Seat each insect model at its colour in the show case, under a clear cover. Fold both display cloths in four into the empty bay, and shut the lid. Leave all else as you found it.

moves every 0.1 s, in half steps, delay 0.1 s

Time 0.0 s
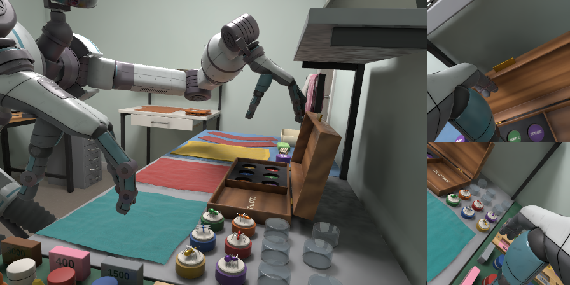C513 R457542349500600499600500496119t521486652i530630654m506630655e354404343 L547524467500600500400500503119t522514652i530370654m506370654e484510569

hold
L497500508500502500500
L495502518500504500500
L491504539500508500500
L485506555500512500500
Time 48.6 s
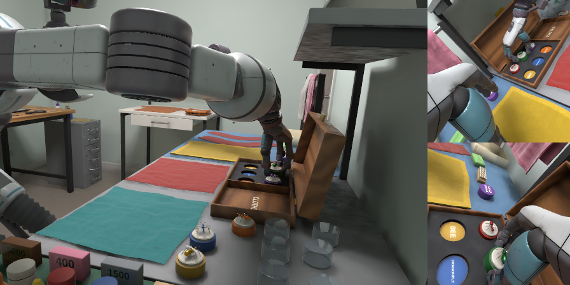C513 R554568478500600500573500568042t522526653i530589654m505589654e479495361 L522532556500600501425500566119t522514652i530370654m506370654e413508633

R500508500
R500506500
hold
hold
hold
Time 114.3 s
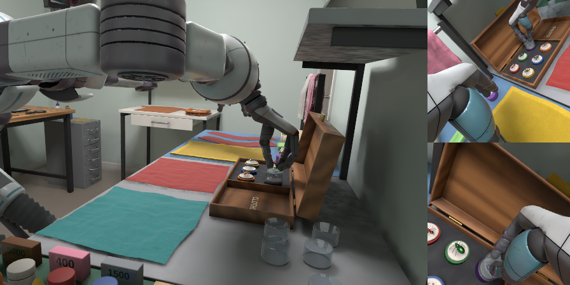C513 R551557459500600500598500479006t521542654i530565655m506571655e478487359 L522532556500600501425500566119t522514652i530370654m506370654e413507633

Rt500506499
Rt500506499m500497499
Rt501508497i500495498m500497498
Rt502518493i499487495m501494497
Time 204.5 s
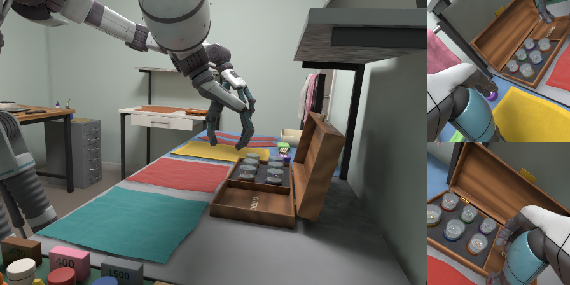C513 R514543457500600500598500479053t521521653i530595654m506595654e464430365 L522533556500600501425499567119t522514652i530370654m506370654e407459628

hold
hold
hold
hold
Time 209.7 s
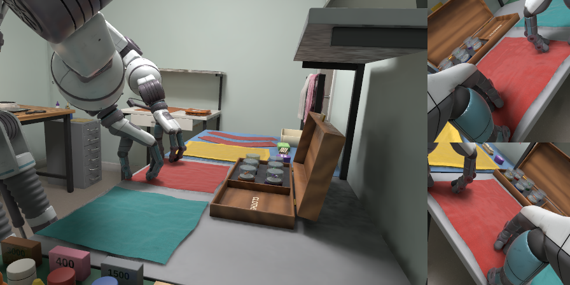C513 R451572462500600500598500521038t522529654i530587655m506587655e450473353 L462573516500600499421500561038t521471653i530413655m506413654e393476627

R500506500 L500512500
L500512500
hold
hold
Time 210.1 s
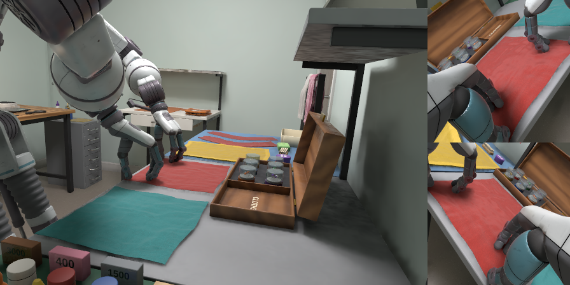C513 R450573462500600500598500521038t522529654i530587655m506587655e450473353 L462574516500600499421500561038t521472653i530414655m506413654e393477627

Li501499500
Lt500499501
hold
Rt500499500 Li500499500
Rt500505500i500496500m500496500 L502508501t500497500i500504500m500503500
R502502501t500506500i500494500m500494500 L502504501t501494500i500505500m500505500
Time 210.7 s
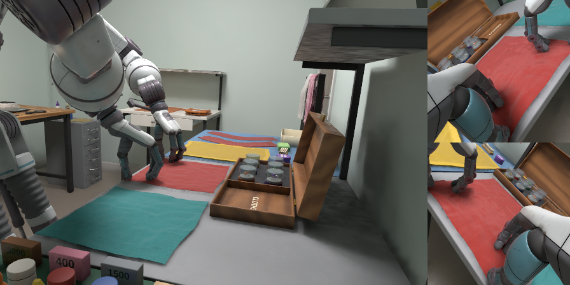C513 R450573462500600500598500521037t522529654i530587655m506587655e450474353 L462573516499600500420499561037t521471653i530413655m506413654e393477627

Rt500506500m500494500 Li500505500m500505500
Rt500505500i500494500m500494500 Lt500494500i500506500m500505500
Rt500505500i500494500m500494500 Lt500494500i500506500m500505500
Rt500505500i500494500m500494500 Lt500494500i500506500m500505500
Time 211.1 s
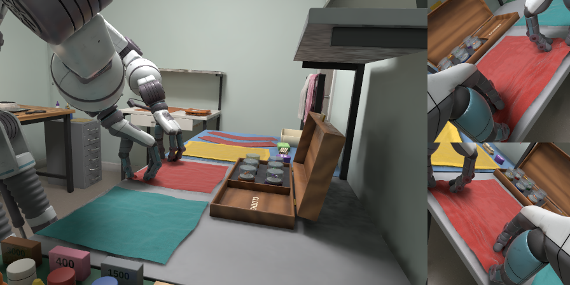C513 R450573463500600500598500521023t521536654i530580655m506579655e450474353 L462573516499600500420500561026t521467654i530420655m506420654e393477627

Rt500506500i500494500m500494500 Lt500493499i500506500m500505500
Rt500506500i500494500m500494500 Lt500492499i500506500m500505500
Rt500506500i500493500m500494500 Lt500493499i500506500m500505500
Rt500506499i500493499m500494499 Lt500495500i500506500m500505500
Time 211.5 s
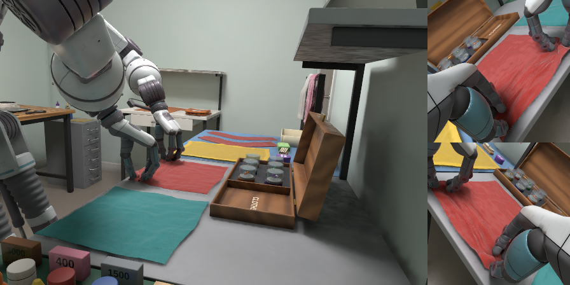C513 R451573463500600500598500521009t522542654i530573655m506572655e450474353 L462573516499600500421500561013t521460653i530427655m506426655e393477627

Rt500506499i500493499m500494499 Lt500496500i500507500m500505500
Rt500505500i500493500m500494500 L499504502t500496500i499507499m500505500
Rt500504500m500495500 Lt500495500i499508499m500505500
R498504499t500504500i500494499m500495500 Lt500495500m500505500
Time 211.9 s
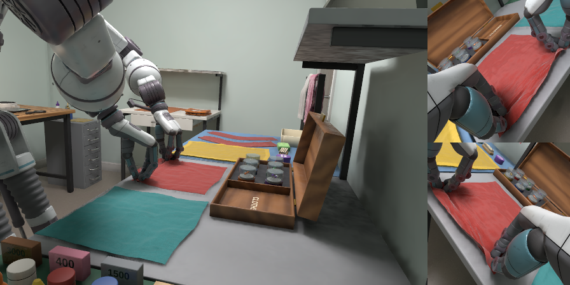C513 R451573463500600500598500521000t522549653i530566656m506564655e450474353 L462573516500600499421500561001t521455653i530435655m506432655e393477627

Rt500505500 Lt500494500m500506500
Rt500506500 Lt500493499i500503499
Rt500508497i499493497m501497498 Lt500492499
Rt502521492i498484494m501493496 Lt500490497i500507498m500502499
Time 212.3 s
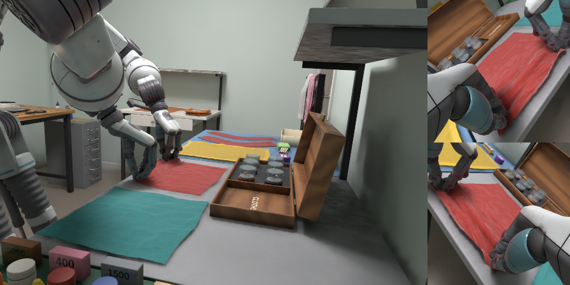C513 R450573463500600500598500521000t521551654i531564655m505561655e450474353 L462573516500600499420500561000t522452654i530437655m506439655e393477627

Rt504532485i498477489m501490494 Lt502478492i499515494m500506496
Rt506534484i498475489m501490495 Lt504467485i498523489m501510494
Lt505464483i498524488m501510494
Rt506533484 Li498523489m501508496
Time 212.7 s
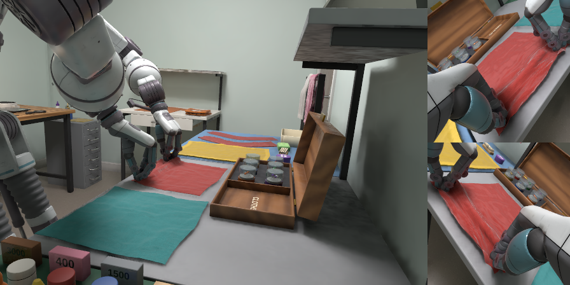C513 R450573463500600500598500521000t520553653i531562655m506559654e450474353 L462573516500600500420500561000t521449653i531438655m506442653e393477627

hold
hold
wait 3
R502498501 L500498500
R503492499 L501492498
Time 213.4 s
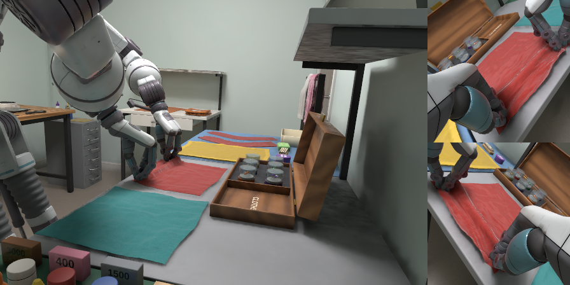C513 R450573462500600500598500521000t520553653i531561655m507559654e450474353 L462574516500600500421500561000t521448653i530437655m507442653e393477627

R503482499 L503482499
R503474499e503480495 L504474498
R503470499e505476496 L504470501
R506470499e506476494 L504470501
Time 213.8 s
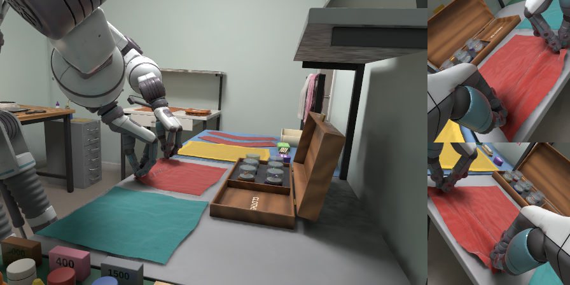C513 R451569462500600500598500521000t520553653i531561655m507559654e450472352 L463570516500600499421500561000t521448653i530437655m507442653e393475628

R504472498e504480493 L504472501t500501500i499500499m499494501
R504472498e504482493 L504474498i499498499
R503476499 L506476499i500499499m499495501
R502484501 L503484499t502483494i500511496m500503499
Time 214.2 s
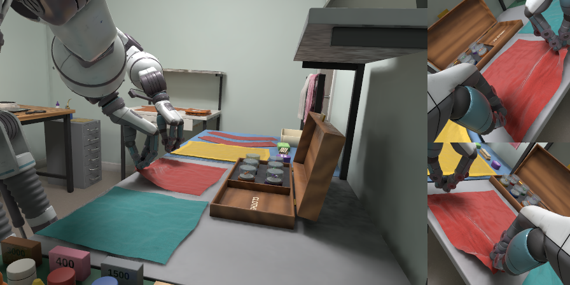C513 R452563462500600500598500521000t520553653i531561655m507559654e451467351 L464564516500600499420500561000t521449653i530435655m506437654e393473629

Lt502482494i500512496m500505498
Lt501492497i499506498m500502499
Lt501500500i499500500m500499501
Lt500501500
Lt501499499m500499500
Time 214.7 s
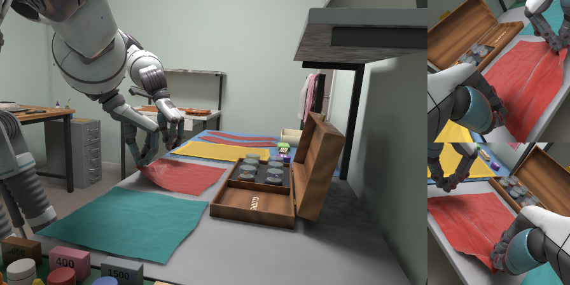C513 R452562462500600500598500521000t520553653i531561655m507559654e451466351 L464562516500600499420500561000t520448653i530435655m506437654e393472629

hold
R500500500 Li500502499
Lt501497499m500501500
R502502501500502500500 L499502497500496500500i500502499
R501502506500506500500 L499504494500492500500
R502506511500510500500 L497508491500484500500
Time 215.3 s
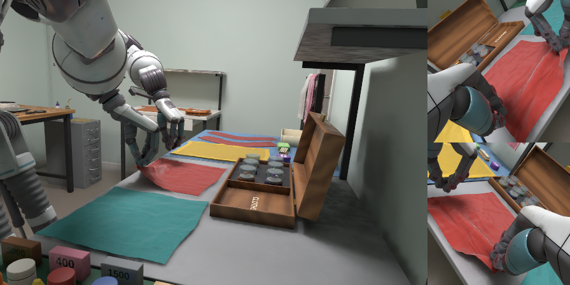C513 R452562462500600500598500520000t520553653i531561655m507559654e451467351 L464563515500600499419500559000t520449652i530435655m506437654e393472629

R503506514500514500500 L498510489500476500500
R503508517500516500500 L497512486500470500500e507532486
R503508517500516500500 L497510486501470498500
R503510514500514500500e508520527 L497510486501476498500
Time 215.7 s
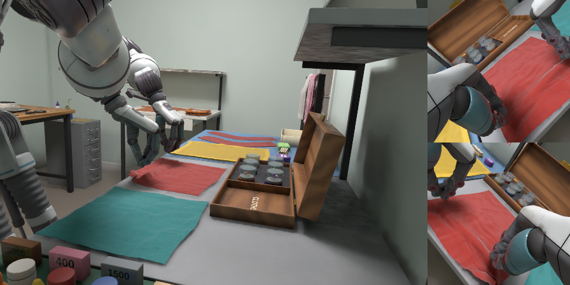C513 R453563465500600500599500511000t520553653i531561655m507559654e452471355 L463565513500600499411500545000t520449652i530435655m506437654e394477627

R502506511500512500500e507514522 L497508491502482501500
L499504494500490500500
R501502503t501499500i499503500m499506501
hold
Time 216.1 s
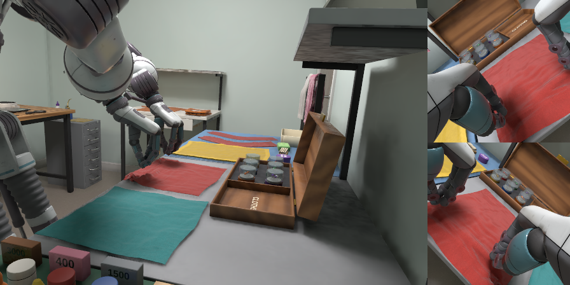C513 R453564467500600500600500504000t520553653i531562655m507559654e453474359 L463566511500600499406500535000t520449652i530435655m506437654e395482624

hold
Rt501507498i499495498m500500499
Rt502510496i499493497m500497498
Rt502506498i500495498m500498499
Rt501501499i500498499m500499500 Lt500502500i500497500m500496500
